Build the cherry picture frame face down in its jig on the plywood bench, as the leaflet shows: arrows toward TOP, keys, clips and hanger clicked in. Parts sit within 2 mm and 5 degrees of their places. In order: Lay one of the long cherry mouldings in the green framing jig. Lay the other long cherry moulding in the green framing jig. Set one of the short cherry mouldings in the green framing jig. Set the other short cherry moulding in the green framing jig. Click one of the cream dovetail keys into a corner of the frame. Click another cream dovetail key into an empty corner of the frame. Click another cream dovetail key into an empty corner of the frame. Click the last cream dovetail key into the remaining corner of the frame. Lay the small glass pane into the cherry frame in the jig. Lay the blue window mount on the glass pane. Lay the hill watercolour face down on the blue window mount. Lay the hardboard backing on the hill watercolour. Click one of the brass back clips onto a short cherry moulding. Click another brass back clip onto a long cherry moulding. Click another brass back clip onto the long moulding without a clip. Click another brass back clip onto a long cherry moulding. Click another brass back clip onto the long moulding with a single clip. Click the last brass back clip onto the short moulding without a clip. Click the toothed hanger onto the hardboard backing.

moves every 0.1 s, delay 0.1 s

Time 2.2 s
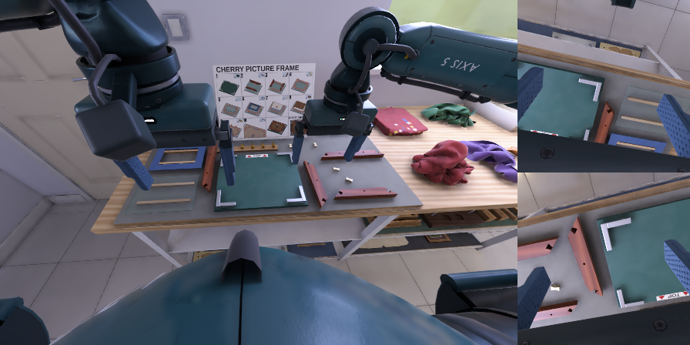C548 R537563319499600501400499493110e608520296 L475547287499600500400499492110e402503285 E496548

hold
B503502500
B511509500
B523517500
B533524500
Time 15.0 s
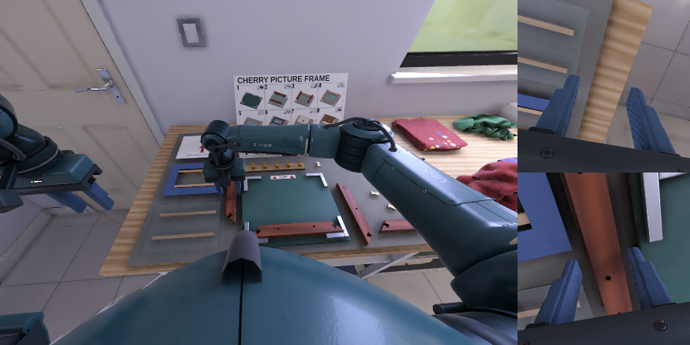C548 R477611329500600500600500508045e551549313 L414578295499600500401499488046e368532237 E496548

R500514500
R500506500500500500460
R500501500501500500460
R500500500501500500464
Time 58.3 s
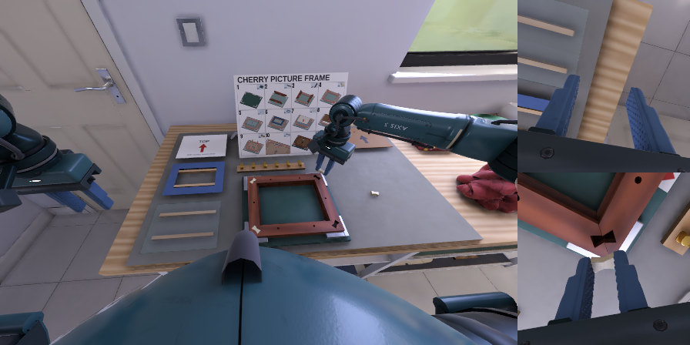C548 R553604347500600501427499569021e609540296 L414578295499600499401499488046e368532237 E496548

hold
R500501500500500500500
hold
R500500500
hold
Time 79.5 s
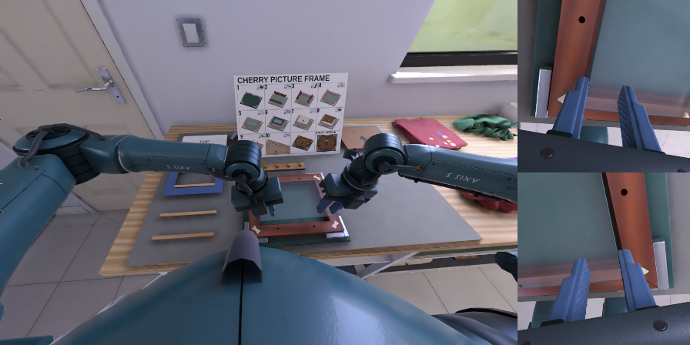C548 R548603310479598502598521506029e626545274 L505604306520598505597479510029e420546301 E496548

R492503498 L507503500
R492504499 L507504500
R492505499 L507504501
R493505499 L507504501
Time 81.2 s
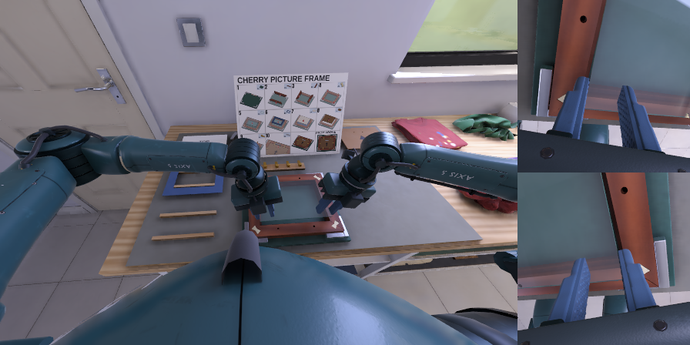C548 R547604310479598498598521505029e626546275 L505605306520598501597480511029e420547301 E496548

R493505499 L507505500
R492505499 L507504500
R492503500 L507503501
R492501501 L507501502
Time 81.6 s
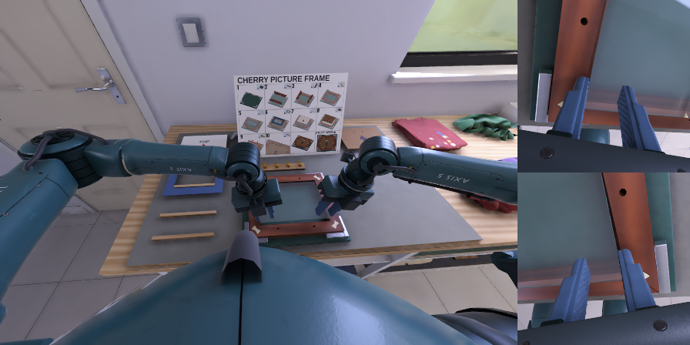C548 R547606310479598498598521505029e625546275 L505607306520598501597480511029e420548301 E496548

L507499502
R493499500
hold
hold
R495498499 L504498500
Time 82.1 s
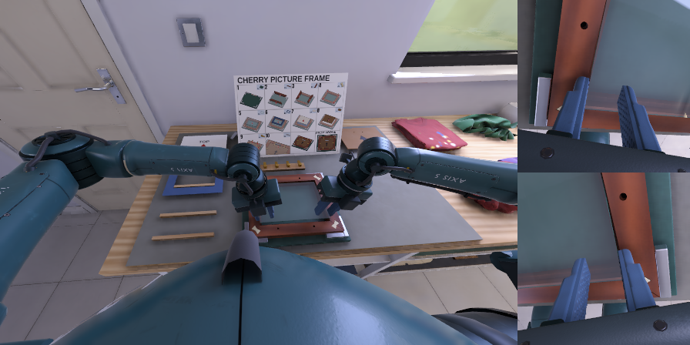C548 R547607311479598498598521505029e625547276 L505608307520598501597480511029e420548301 E496548

R498498499 L502498500
R499498500 L501498500500500498500
R499499500 L500499500
R500499500500500502500
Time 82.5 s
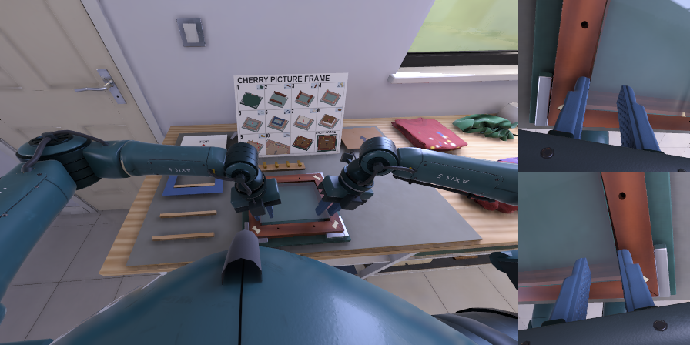C548 R548607311477597498597523505027e626546275 L505608306522598501597478511028e419548300 E496548

L499499500
R501499500
R502499500 L498499500
R502498501 L498498500
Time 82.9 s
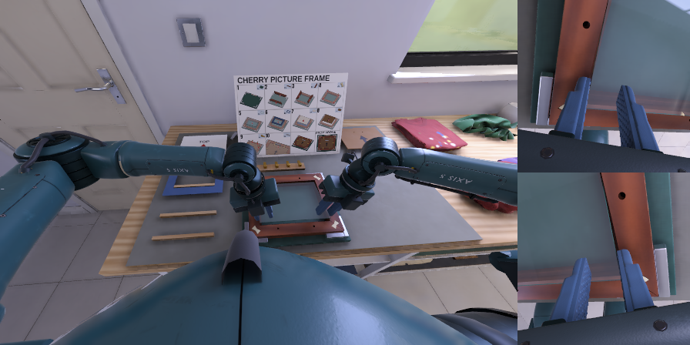C548 R548607310476597498597524505027e626546274 L505607306522597501597478511027e418549300 E496548

R502496500 L498496500
R502492500 L498492500
R501489500 L499489500
R500489500 L500489500
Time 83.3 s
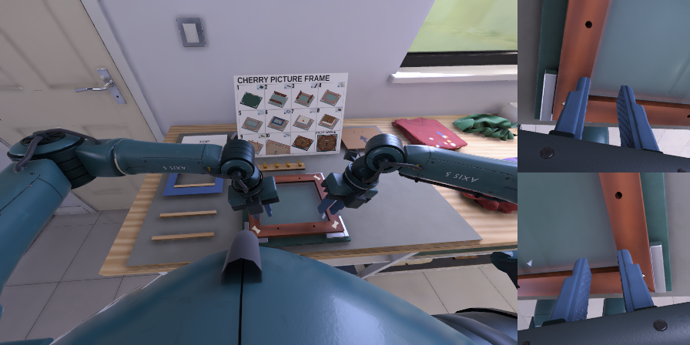C548 R549604311476597498597524505027e627545273 L504605306523597502597477510027e417548300 E496548

R500492500 L500492500
L500496500
R500499500
hold
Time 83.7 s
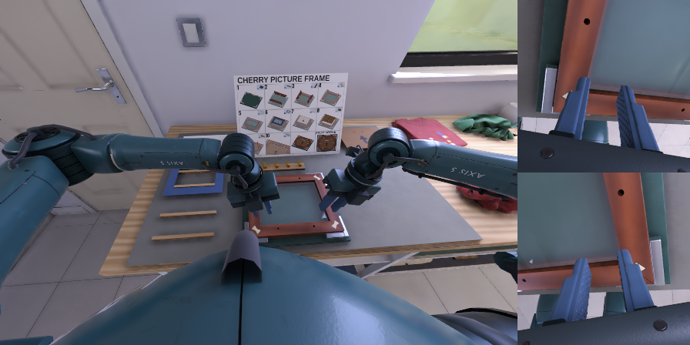C548 R549601310476597498597524505027e627544273 L504602306522597502597477510027e417546300 E496548

L500500500
R498499501500500500496 L498499501500500500496
R487497505e493498514 L487495504
R472495509501500500500e484502527 L473492508501500500500
R457496514502500500500 L456494514502500500500
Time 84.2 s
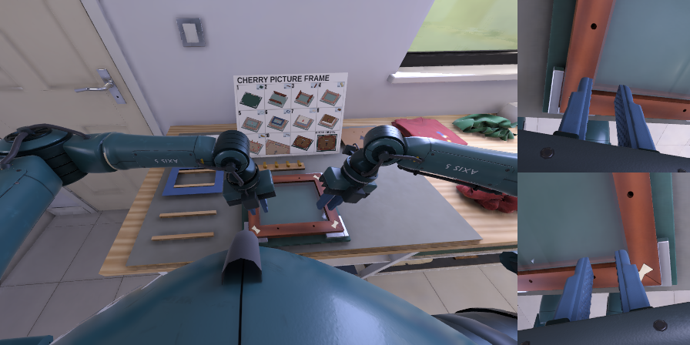C548 R545600312476597498597524505023e626544276 L500600308522597502597478510023e415545299 E496548

R447499517502500500500 L444498518502500500500e451493473
R442500519502500500500 L439500520502500500500e451492468
R441500519502500500500 L439500519502501500500
R442500519503500500500 L439500518502501500500
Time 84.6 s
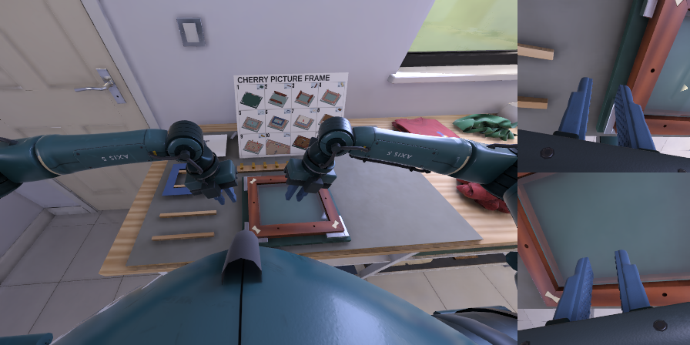C548 R522599319476597501597524506023e610548294 L477599315523597505597477509023e397542289 E496548

R442500519503500500500 L439500519503500500500
R442500519503501501500 L440500519
R442500519503501501500e445499522 L439500520502500501500
R442501519503500501500e445498517 L439501519503500501500
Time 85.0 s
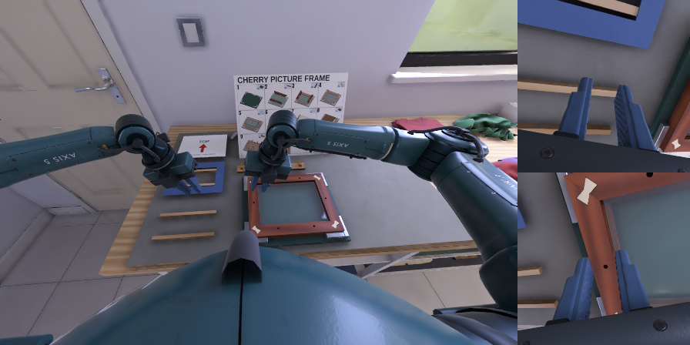C548 R494599327475597504597524506023e581550310 L447599323523597508597477508023e379540270 E496548

R443501519503500501500e444499512 L440502519503500500500
R448507517503500500500e448502506 L447509516502500500500
R456514515e454504502 L457517513
R473522510 L475524508501500501500
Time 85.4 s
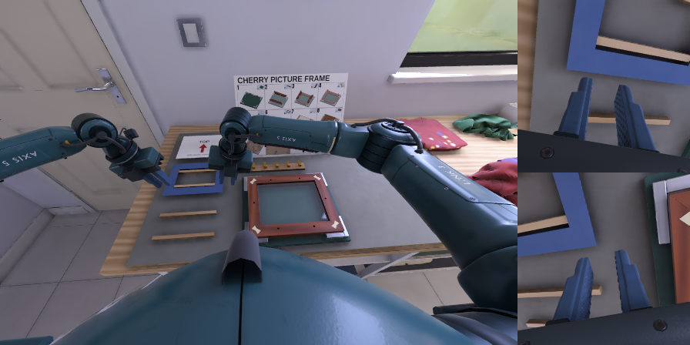C548 R473601333476597507597524507023e563550313 L427602329523597511597476507023e375540262 E496548

R489525505501500501500 L490525503
R499517502 L500516500
L501506500
hold
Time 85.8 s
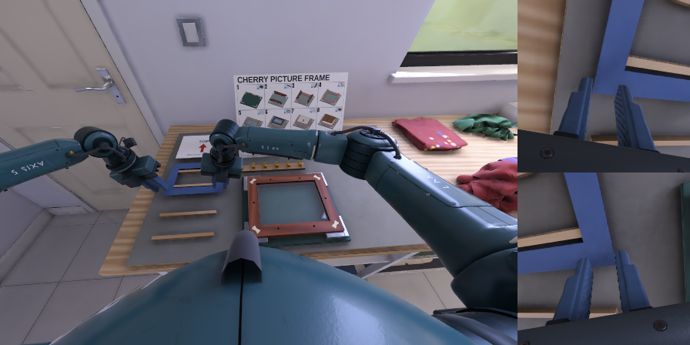C548 R468609335475597508597525507023e555554312 L422610331522597511597477507023e375543260 E496548

hold
R500504501 L500504501
R499509502 L501509502
R499510501 L501510501
R499508500 L502508500
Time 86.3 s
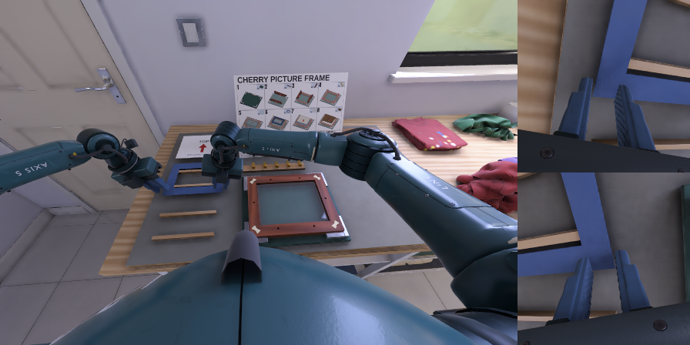C548 R468611336475596508597525507023e555555312 L422612331522597511597477507023e375543261 E496548

R498506500 L502505500
R497503500 L503503501
R496501500 L504501501
R495500499 L505500500
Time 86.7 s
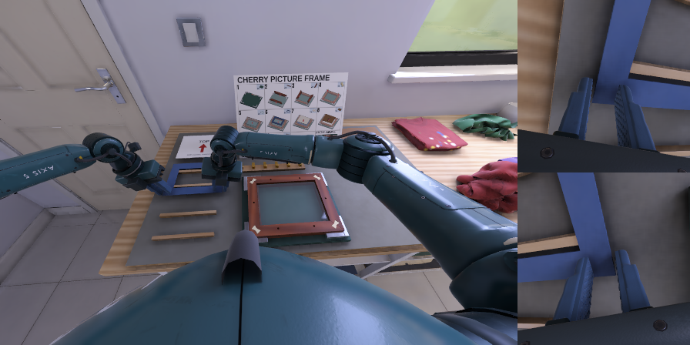C548 R467613336475596508597525507023e554556311 L423614331522597512597477507023e375544262 E496548

R496500499 L504499500
R495499499 L505499500
R495496499 L505496500
R496493499 L505493500
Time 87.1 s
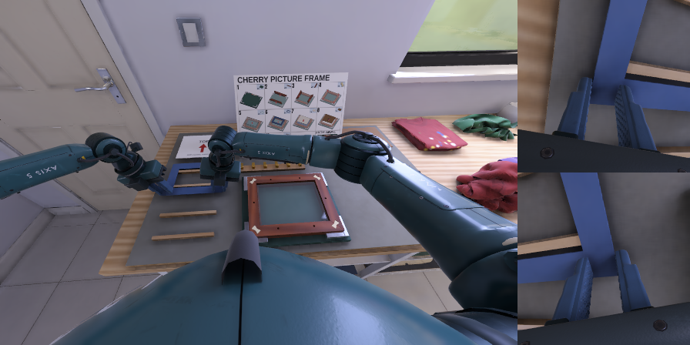C548 R467613336476597508597524507024e552556311 L424615331521597512597478508024e376544262 E496548

R496488499 L505488500
R496486499 L505486500e499492500
R496489499 L504490500
hold
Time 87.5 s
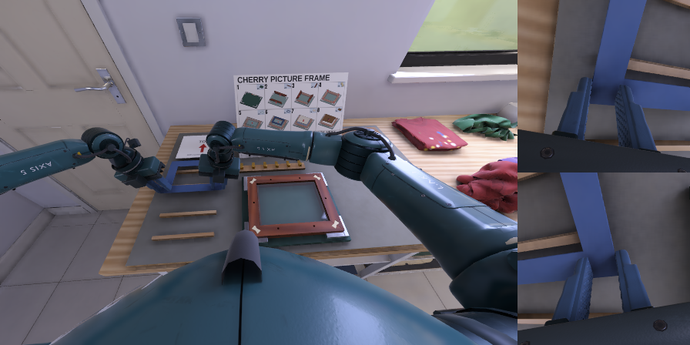C548 R467610336476597508597523507024e552554312 L424611331521597512597478508024e375542262 E496548

hold
hold
R499487497 L508488499
R505478495 L514479497
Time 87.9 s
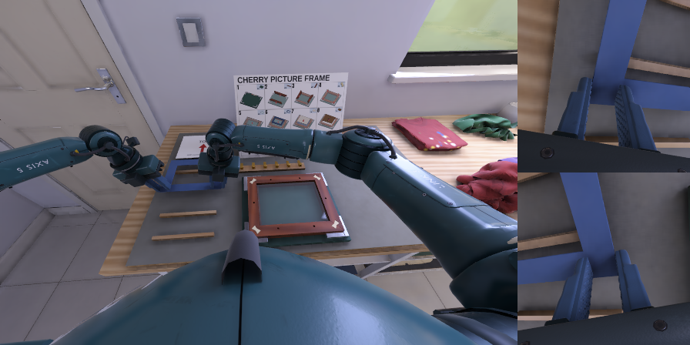C548 R467609336476597508597523507024e553553312 L424609331521597511597478508024e375542262 E496548

R519480491 L528481492500500498500
R532489486 L541489488
R539495484499500502500 L548495486499501498500
R541497483 L551497484
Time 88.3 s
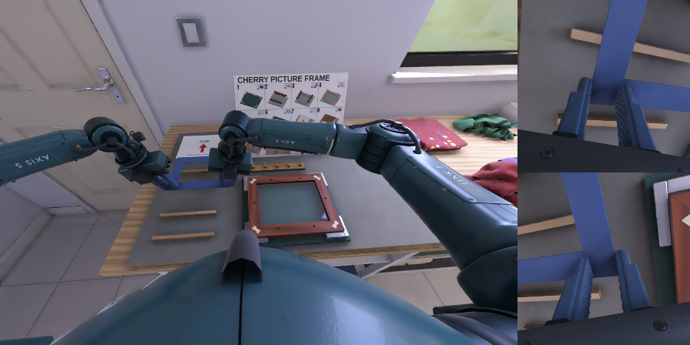C548 R478602332476597508597523507024e563551313 L435603328521597511597478508024e376540264 E496548

R542498483498499501500 L551499483
R542498482 L551499483499500498500
R542499482 L552499483e519502526
R542499482499500502500 L551499483499501498500e521500527
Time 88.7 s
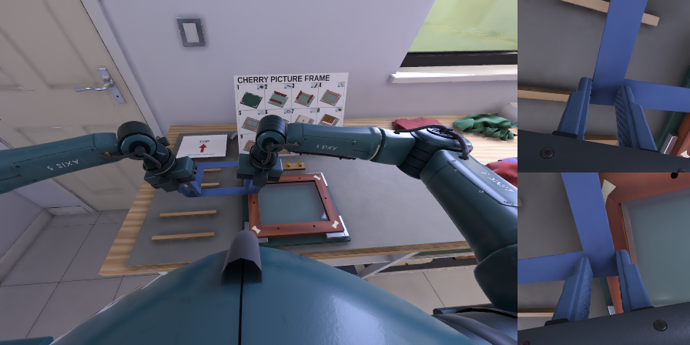C548 R497602325477597507597523507024e582551309 L455603321521597510597478509024e381542272 E496548

R542499482498500502500 L551498483499501498500e525504528
R541499483 L551498483e528506528
R542498483 L551499483499501498500e530504528
R542498482499499501500 L551499483
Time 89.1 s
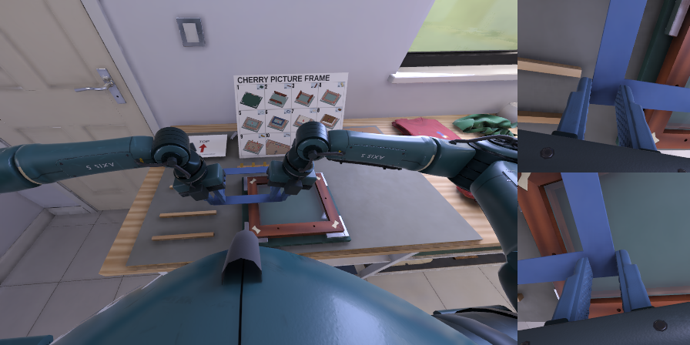C548 R517602319477597506597523506024e601550300 L474603315521597509597479509024e391543284 E496548

R542499482498499501500 L551498484499500498500
R541499483 L551498484499500497500
R539499484 L549499484499500497500
R534499485499500502500 L544499485
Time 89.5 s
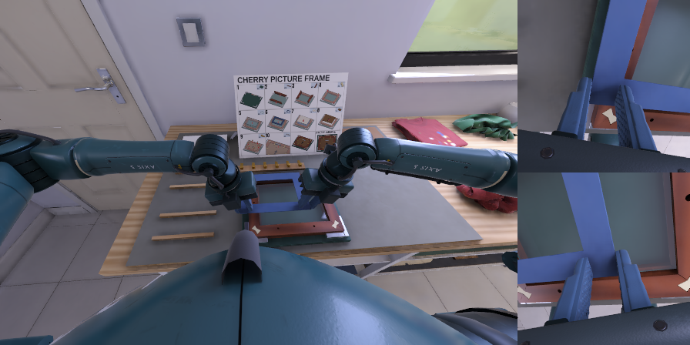C548 R537601312477597504597522506024e618547286 L493602308521597508597478509024e406545295 E496548

R525502488497500502500 L534501489497501498500
R515504492495499502500 L524503494496501497500
R505503496 L515503497497500497500
hold
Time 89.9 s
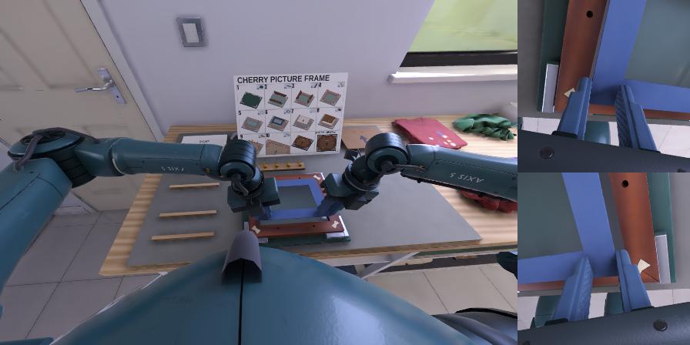C548 R548602309477597500597523505024e627544274 L504604304521598503597479510024e418547300 E496548

hold
R495500499
hold
R495502499 L505501500
R495504499 L505503500
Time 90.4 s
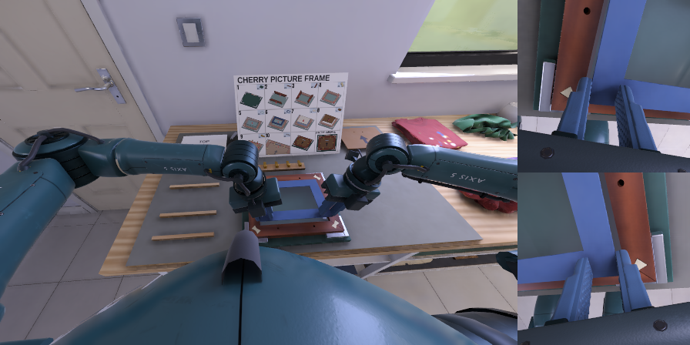C548 R548603308477597500597523505024e627544273 L505604304521598503597479510025e419547300 E496548

R495504499 L505503500
R495503499 L504502500
R495503499 L504503500
R495504499 L504504500
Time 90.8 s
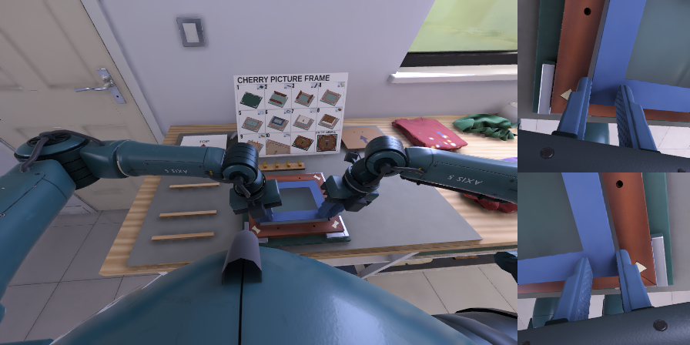C548 R548604308477597500597523505024e627545273 L505605304521598503597478510024e419548300 E496548

R495505499 L505505501
R495505500 L505504501
R495503500 L504503502
R495502501 L504501502
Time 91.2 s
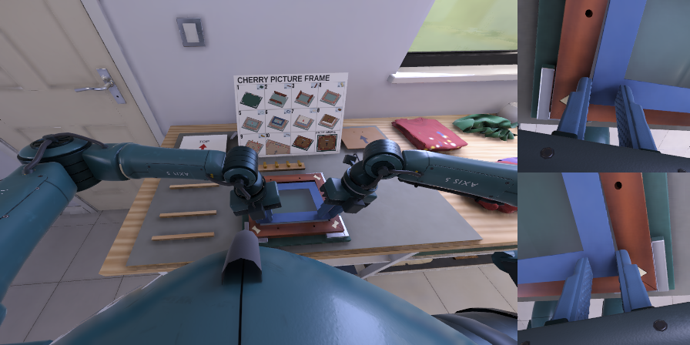C548 R548607309477597500597523505024e627546273 L505608304521598503597478511024e419550300 E496548

hold
R495500500
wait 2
R497499499 L503499500
R499499499 L501499500
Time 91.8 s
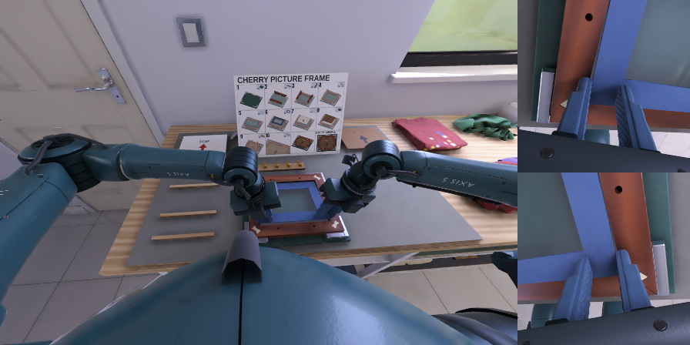C548 R548607309477597500597523505024e627546274 L505608305521598503597478510024e419550300 E496548

L500499500
R500500500
R501500500 L500500500
L499500500
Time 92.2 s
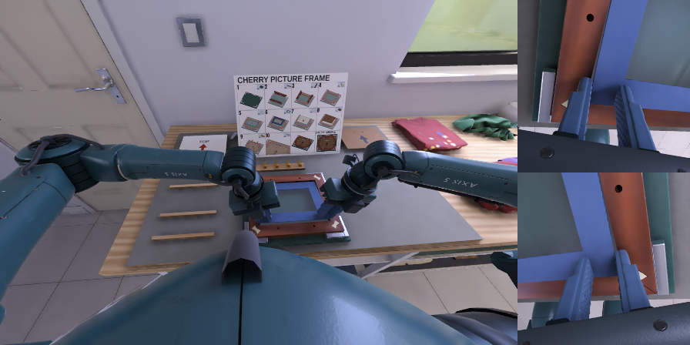C548 R548607309476597500597524506023e627545273 L505608305523597503597477510023e418550300 E496548

R501500500 L498500500
R502499500 L498500500
R503498500 L498498500
R502496500 L498496500
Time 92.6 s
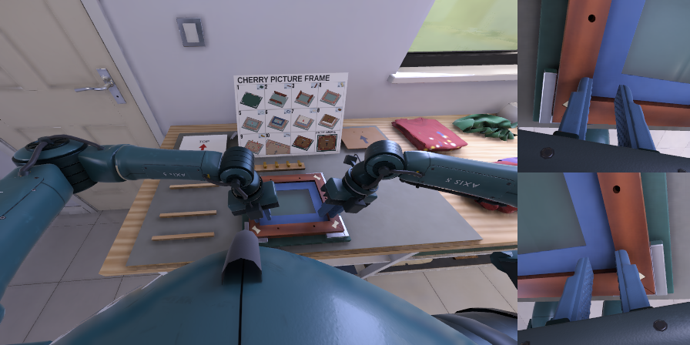C548 R549607309476597500597524506023e627545272 L504608305523597503597477510023e417550299 E496548

R501492500 L498492500
R501489500 L498489500
R501489500 L499489500
R500492500 L500492500e501490502
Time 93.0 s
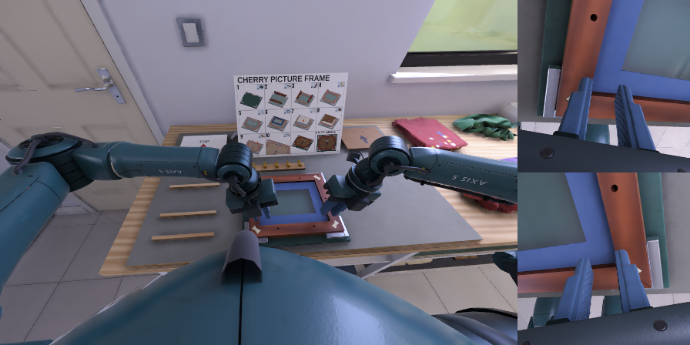C548 R550604309476597500597524506023e628544271 L503605305523597503597477510023e416548299 E496548

R500496500 L500496500e503492502
Le500498500
hold
L500500500
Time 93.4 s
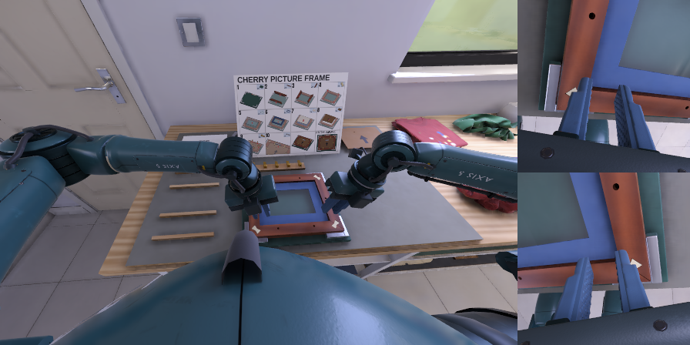C548 R550601309476597500597524506023e628543271 L503602305523597503597477510023e416546300 E496548

hold
hold
L500493500
L500487500
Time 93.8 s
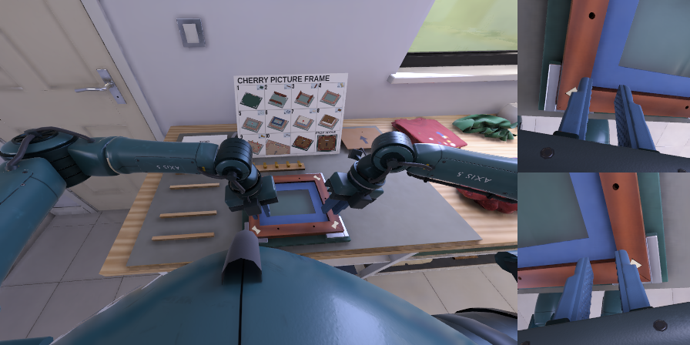C548 R550602309476597500597524506023e628544271 L503603305523597503597477510023e416546300 E496548

L500490500
hold
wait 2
B500504500
B500512500
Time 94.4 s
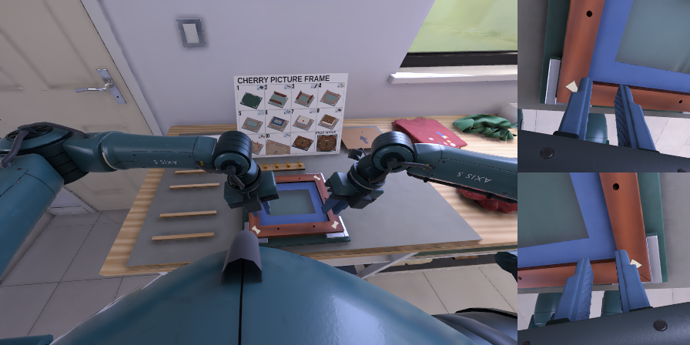C548 R550602309476597500597524506023e628544271 L503599305523597503597477510023e416545300 E496548

B501520500
B501527501
B501530501
B501531500
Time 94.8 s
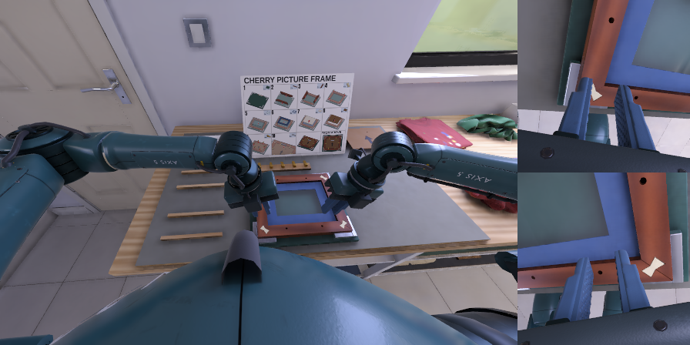C548 R550602309475597500597525506023e628544271 L503599305523597503597477510023e416545300 E496548

B501529500
B501524500
B501516500
B501508500
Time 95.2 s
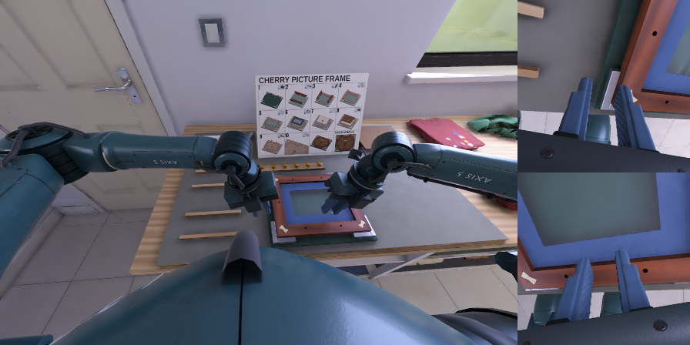C548 R550602309476597500597524506023e628544271 L503599305523597503597476510023e416545300 E496548

hold
hold
hold
hold
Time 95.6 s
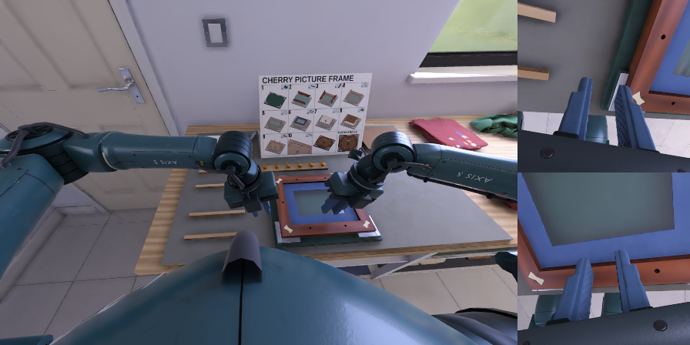C548 R550602309476597500597524506023e628544271 L503599305523597503597477510023e416545300 E496548

hold
R491495510501500500535 L490500512501500500518
R481492521502500500500 L479500526503500500500
R469494534504501499500 L469500538504499500500
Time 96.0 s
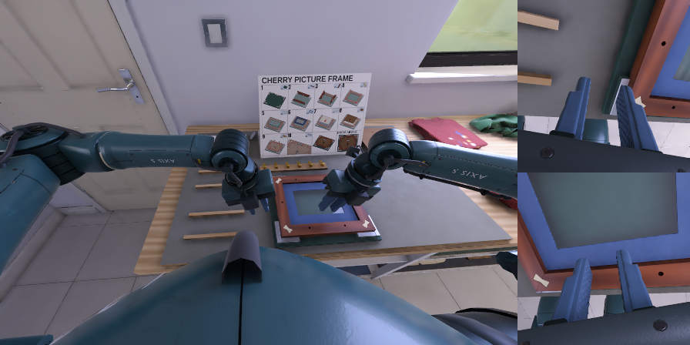C548 R547601312475597501597525506030e627544273 L500599308523597504597477510031e414544300 E496548

R461498542505501499500 L464500544505499500500
R458500546505501499500 L461500547505499500500
R457500547506501499500 L460500547506499501500
R457500547506501499500e455502538 L460500547506499501500
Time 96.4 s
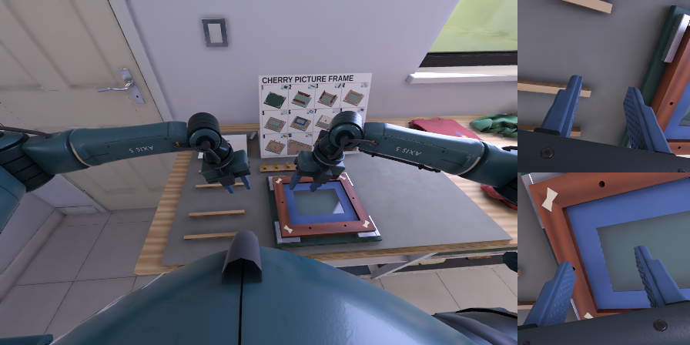C548 R531600329477597507597523506058e614548290 L485599327523597511597476510041e404543294 E496548

R457500547506501499500e455500533 L461500548506499500500
R458500547506501499500e452501529 L461500547505499500500
R458500547506500499500e450501525 L461500547505499501500
R457500547507500500500e450498521 L461500547506499501500
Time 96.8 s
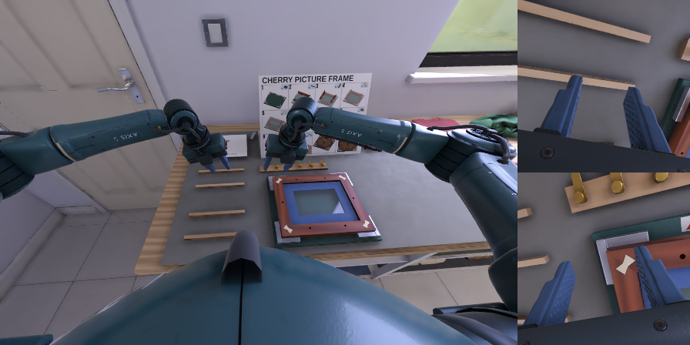C548 R512600349478597514598521506058e594549305 L468599347522596519597476509041e398543290 E496548

R457500547507501500500 L461500547506499500500
R457499548506501499500 L461500547506499500500
R458500547506501499500 L462502545506499500500
R463507541506501500500 L469511538505499501500
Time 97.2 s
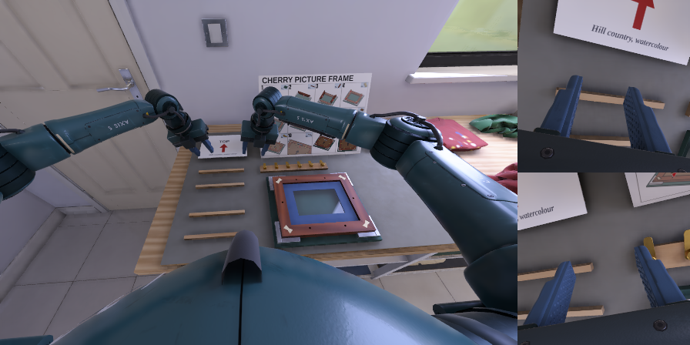C548 R493599369480595522598519507058e570548313 L451599367522594527597476508041e398543290 E496548

R470516534505501500500 L478520528504499501500
R483523521504500500500 L488525516
R494525508 L496525505
R500517503 L501516500
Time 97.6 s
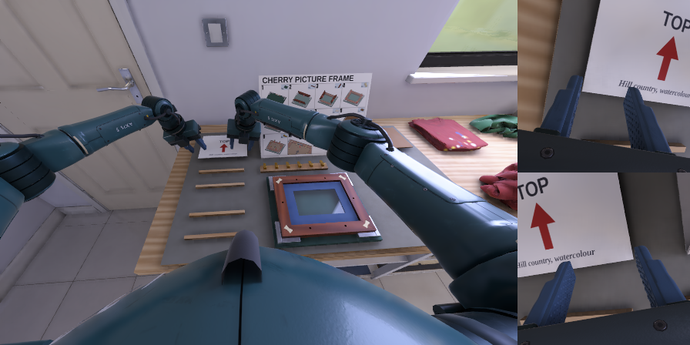C548 R482607380480594527598519507058e548549312 L442608377521593531597476508041e402547292 E496548

hold
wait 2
L500500500
hold
R500503500 L500503501
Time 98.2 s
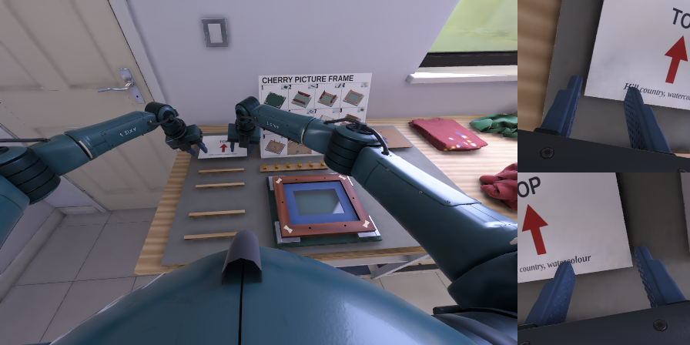C548 R482610380480594528598519508058e546551312 L442610377521593531597476508041e402549292 E496548

R500507502 L502507502
R499510503 L503510503
R498509501 L502509502
R498506500 L501507500
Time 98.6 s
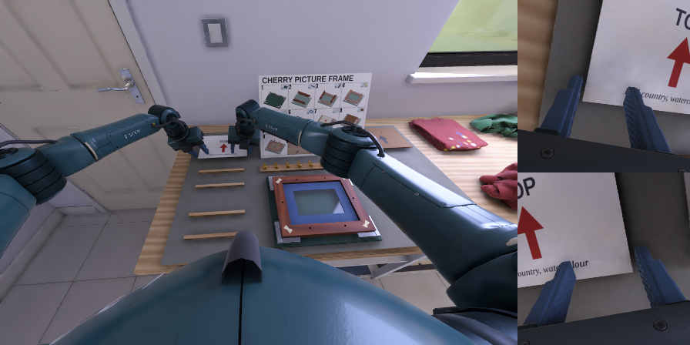C548 R482613381479594527598519508058e545552311 L443613378521593531597476508041e404550292 E496548

R498503500 L502504500
R497502500 L503502500
R495501499 L505500500
R495500499 L505500500
